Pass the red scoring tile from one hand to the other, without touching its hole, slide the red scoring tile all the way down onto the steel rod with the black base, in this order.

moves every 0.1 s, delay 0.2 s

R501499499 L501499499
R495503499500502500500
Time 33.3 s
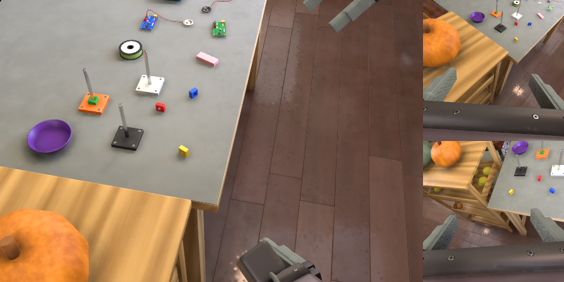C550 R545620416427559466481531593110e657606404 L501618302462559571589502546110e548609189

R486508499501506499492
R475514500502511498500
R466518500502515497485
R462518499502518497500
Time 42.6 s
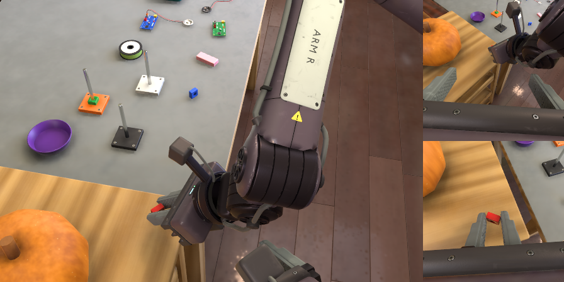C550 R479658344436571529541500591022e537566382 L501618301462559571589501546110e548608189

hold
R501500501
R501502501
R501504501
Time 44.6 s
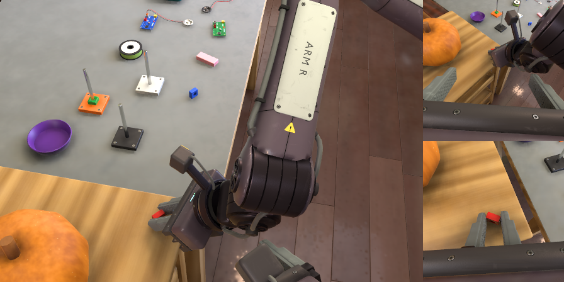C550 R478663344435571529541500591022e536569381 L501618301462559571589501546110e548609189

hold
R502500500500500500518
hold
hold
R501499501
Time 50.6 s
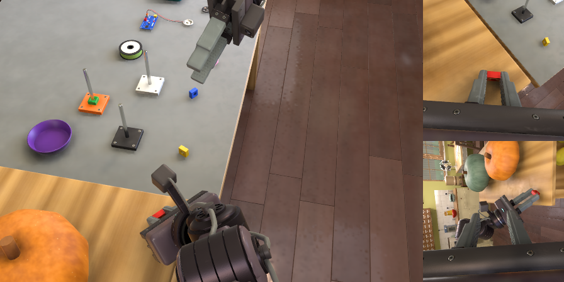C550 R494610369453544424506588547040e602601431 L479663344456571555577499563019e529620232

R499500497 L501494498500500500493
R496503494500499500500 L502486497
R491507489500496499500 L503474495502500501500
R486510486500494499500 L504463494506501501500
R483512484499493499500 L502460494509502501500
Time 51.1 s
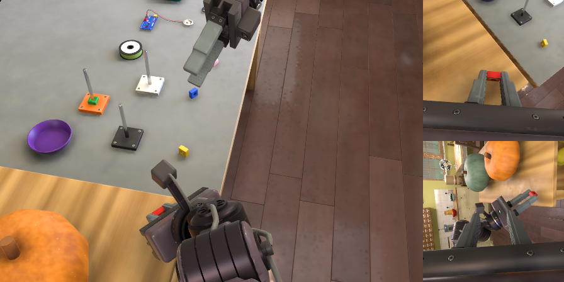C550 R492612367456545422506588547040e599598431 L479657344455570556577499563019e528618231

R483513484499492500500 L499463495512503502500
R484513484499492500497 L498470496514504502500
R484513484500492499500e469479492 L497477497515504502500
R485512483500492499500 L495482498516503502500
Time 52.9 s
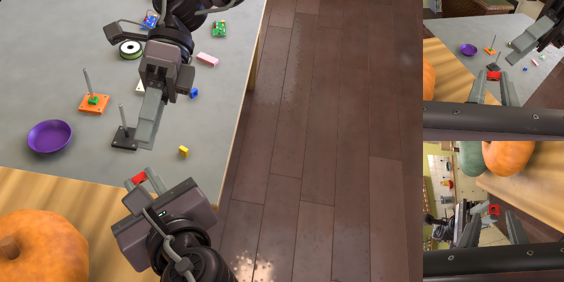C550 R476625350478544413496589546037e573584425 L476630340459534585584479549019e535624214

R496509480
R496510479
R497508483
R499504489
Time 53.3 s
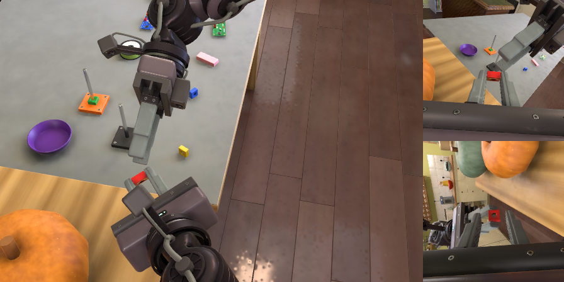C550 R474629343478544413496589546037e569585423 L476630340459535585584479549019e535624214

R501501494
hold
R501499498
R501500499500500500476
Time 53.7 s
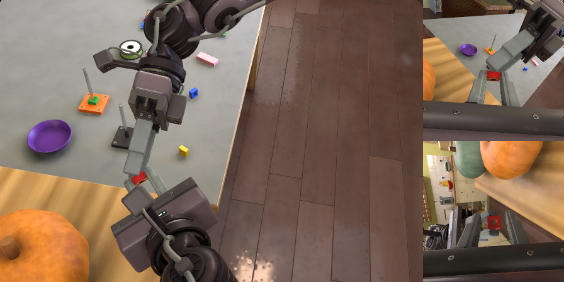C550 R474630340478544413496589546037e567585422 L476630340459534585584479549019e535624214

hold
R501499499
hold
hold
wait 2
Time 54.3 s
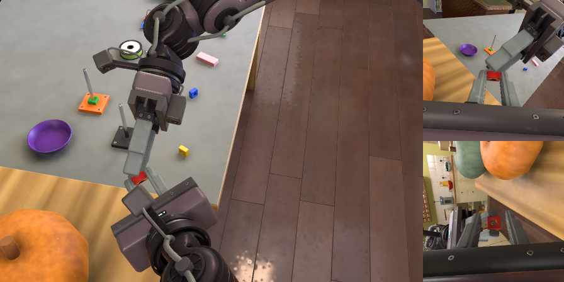C550 R473630340478544413496589545037e567585422 L476630340459534585584479549019e535624214

hold
hold
hold
hold
R502499499500500500490
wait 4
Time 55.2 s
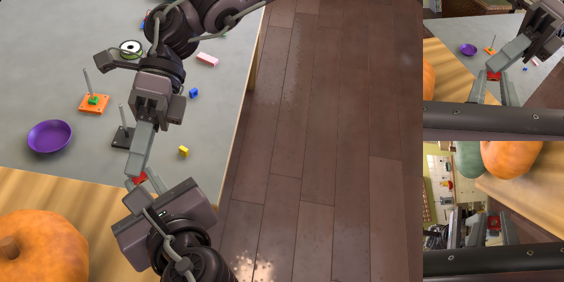C550 R473630340478543413496589545020e567585422 L476630340459535585584479549019e535624214

L501499499500500500525
hold
hold
hold
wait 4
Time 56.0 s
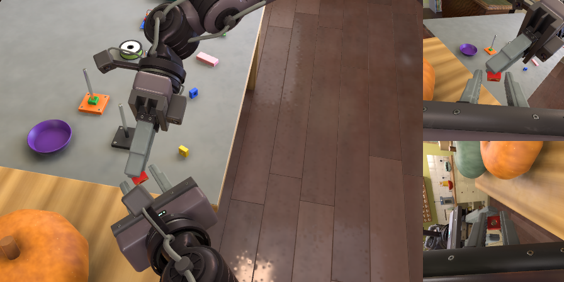C550 R474630340478543413496589545020e567585422 L476630340459535585584479549045e535624215

L503497495
L507494488
R501500503502501500500 L511491479
R501502511504502501500 L515488471
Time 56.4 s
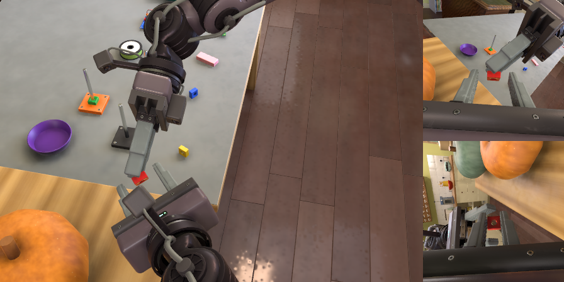C550 R473630340478543413496589545020e567585422 L477629338459535585584479549044e536623212

R500504523508503504500 L517486466
R498507535512504506500 L518486466
R497510541515504506500 L516487469500500500500
R496510540516505507500e507501503 L513489475
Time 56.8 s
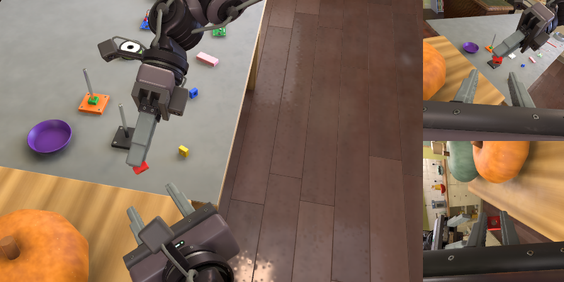C550 R473633350472552419494583555020e571584424 L483624325459535584584479550044e543621200

R495510536516505507500e506502503 L510493481
R496511534516505507500e506499502 L507494486
R495510532516505507500e505501502 L505496490
R495510531516505507500e503506502
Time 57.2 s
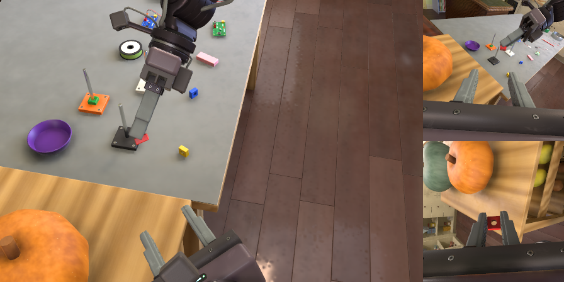C550 R470638367460565436490567574020e575584425 L488620316459535584584479550044e548619193

R496511531516505506500e503505502
R496511531516505507500e504500501
R495511531515505507500e505502502
R495511530515505507500e504504502
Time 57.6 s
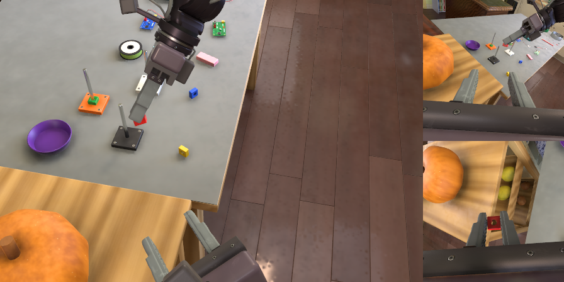C550 R468643381449574456490546588020e579586427 L488620315459535584584479550044e549618192

R496513530516505507500
R495514531516505507500
R495515532515506507500
R495517534515506508500
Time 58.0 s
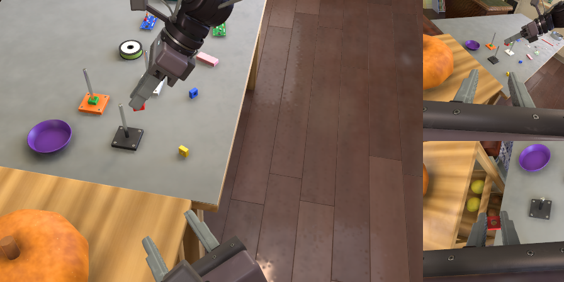C550 R465649395438576478493523597020e581588428 L488620315459535584584479549044e549618192

R496518532514505507500e503511502
R498516527512503505500
R499511518508502503500
hold
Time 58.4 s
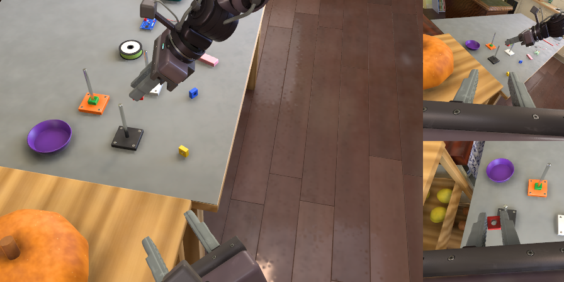C550 R463657410430572497499502600020e584592429 L488620315459535584584479550044e549618192

R501499500
hold
hold
hold
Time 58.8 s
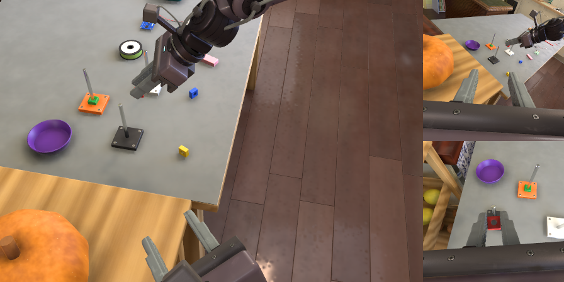C550 R462658412430571500500500600020e584593429 L488620315459535584584479550044e549618192

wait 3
R491501499
R482505499
R478508498
R481509499500500501500
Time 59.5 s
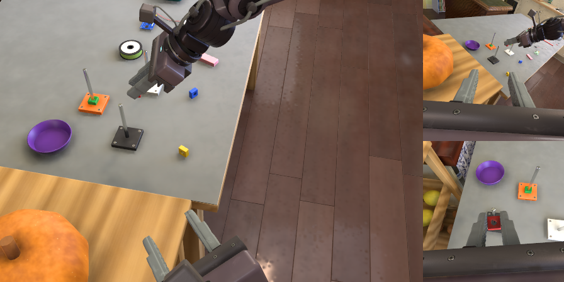C550 R458659411430571500499500600020e579592428 L488620315459535584584479550044e549618192

R488508499
R496506500
R500502499
hold
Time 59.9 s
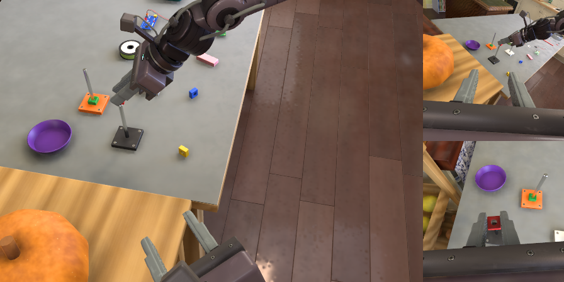C550 R452663411429571499499500600020e573591425 L488620315459535584584479549044e549618192

hold
hold
R501501500
R501502500
R502503499
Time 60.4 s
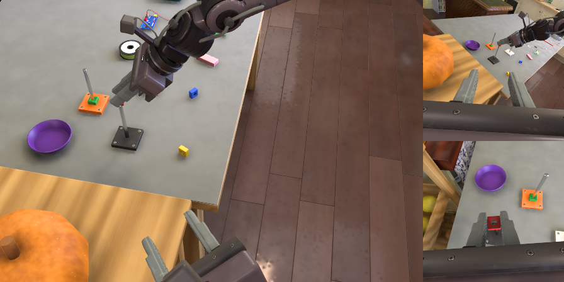C550 R452664411429571500499500600020e572592425 L488620315459535584584479550044e549618192

R502503499
R501504499
R501507499
R501512499
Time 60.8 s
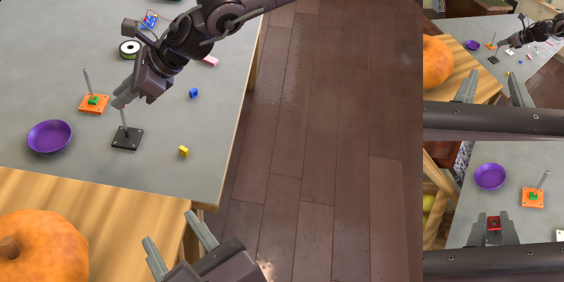C550 R452666411429571499499500600020e572592425 L488620315459535584584479550044e549618192

R501517499
R501524499
R502530500
R502532500
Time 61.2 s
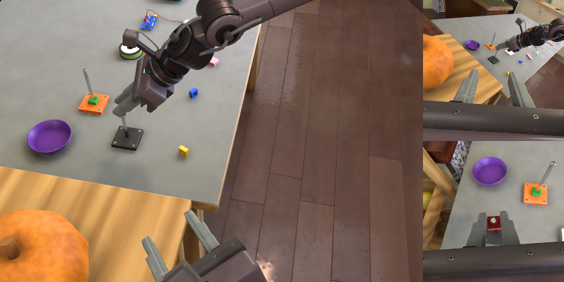C550 R452674411429571499499500600020e570594424 L488620315459535584584479550044e549618192

R501530499
R501523500
R501515499
R501509500
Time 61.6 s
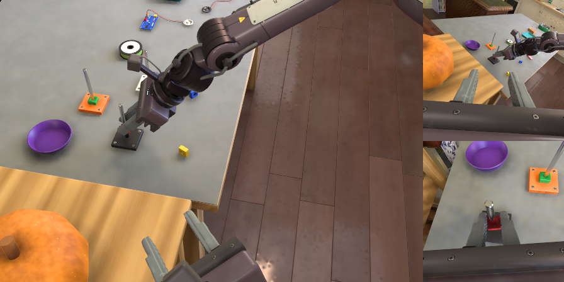C550 R452687411429571499499500600020e566598422 L488620315459535584584479550044e549618192

R501504499
R501501499
hold
hold
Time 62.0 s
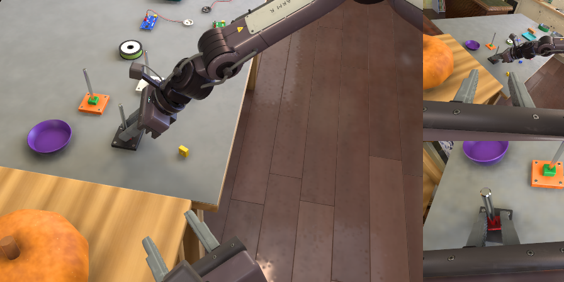C550 R452690411429570499499500600020e565600422 L488620315459535584584479550044e549618192

R501500500500500500525
hold
hold
hold
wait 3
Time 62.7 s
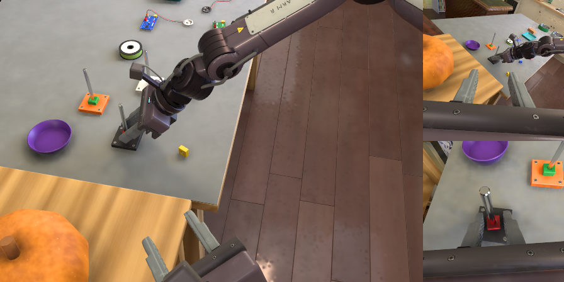C550 R452691412429571499499500600043e565600422 L488620315459535584584479550044e549618192

R502497498
R505494498
R510487499
R517478499
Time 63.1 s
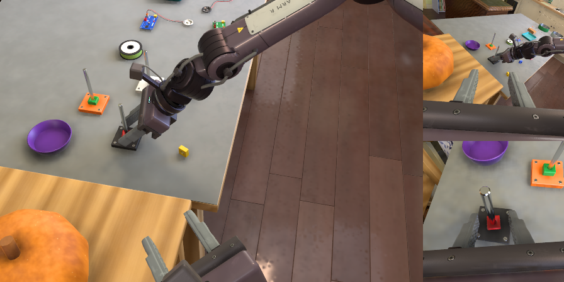C550 R452690411429570499500500600045e566599422 L488620315459535584584479550044e549618192

R523468499
R527463499
R527461498
R523465498
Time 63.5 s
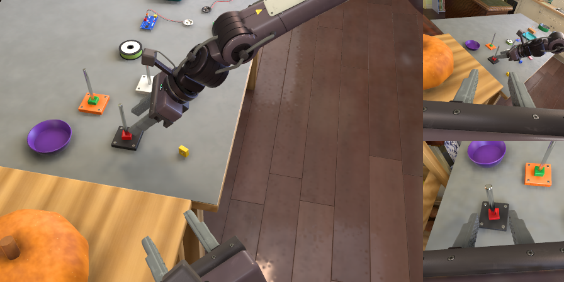C550 R461678412429570500500500600045e579596428 L488620315459535585584479549044e549618192

R518473499
R512482499
hold
hold
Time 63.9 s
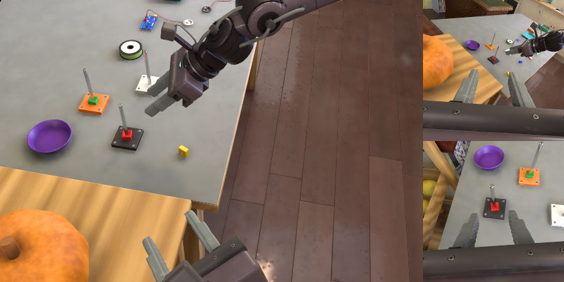C550 R469666411429570500499500600045e590597430 L488620315459535584584479550044e549618192

hold
hold
hold
hold
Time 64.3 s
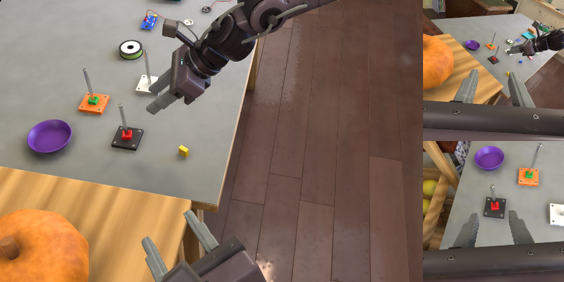C550 R469666411429570499499500600045e590597430 L488620315459535584584479549044e549618192

hold
hold
hold
R501498499
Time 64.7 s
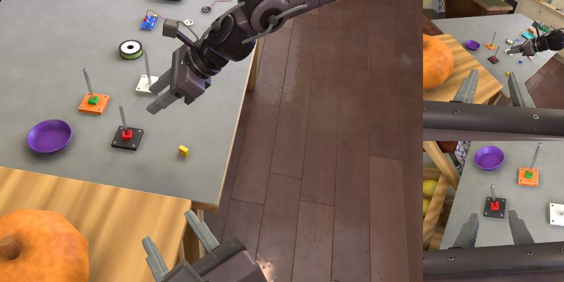C550 R469666411429570499499500600045e590597430 L488620315459535584584479550044e549618192

hold
hold
hold
hold
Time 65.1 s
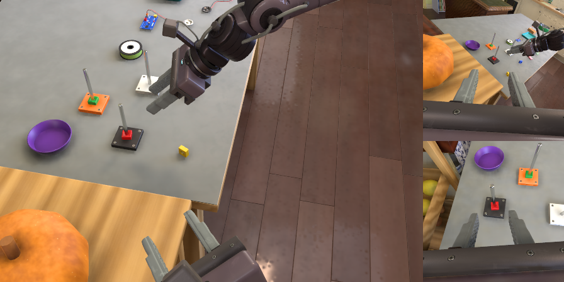C550 R469665411429570499499500600045e590597430 L488620315459535584584479550044e549618192

done
